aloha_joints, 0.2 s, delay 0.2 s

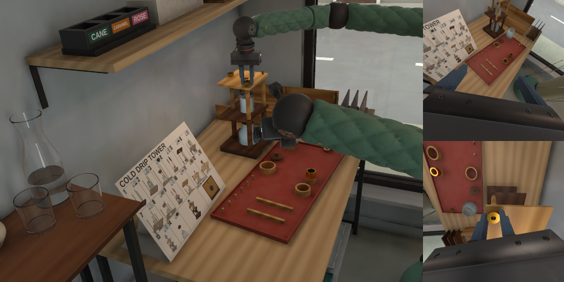R joints 92 29 -85 79 -90 96 145, 922 -119 341, 0 0 -100, 99 -10 0, 26. L joints 92 77 -82 95 134 -73 -62, 760 486 431, 17 -75 -64, -97 -22 0, 110. Torso joints 754. Camera 710 1385 927, 21 -85 -49, -98 -20 -9
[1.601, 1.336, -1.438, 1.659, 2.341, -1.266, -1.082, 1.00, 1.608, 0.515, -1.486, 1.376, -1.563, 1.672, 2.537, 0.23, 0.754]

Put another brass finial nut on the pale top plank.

[1.601, 1.336, -1.438, 1.659, 2.341, -1.266, -1.082, 1.00, 1.606, 0.515, -1.484, 1.376, -1.564, 1.674, 2.931, 0.33, 0.754]
